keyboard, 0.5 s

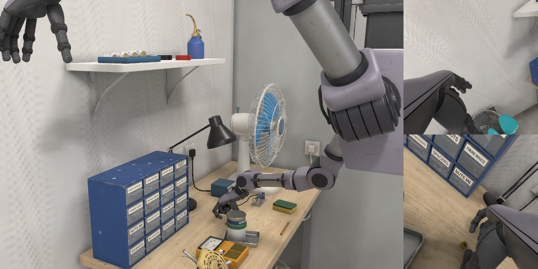R 103 710 1466, 0 100 0, -91 0 41, 19, tips 16 23 108, 23 69 109, 5 44 74, -11 41 66, -27 38 60. L -297 15 716, 0 100 0, 91 0 -42, 96, tips 15 12 123, 26 -105 124, 5 -106 125, -16 -106 122, -40 -102 103. Base. Camera 729, 0 23 97, 100 0 0

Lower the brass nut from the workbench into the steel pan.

R> f9 w1 x3 thumb 0 0 2 index 0 1 1 middle 0 -1 1 ring 0 -1 1 little 0 0 1
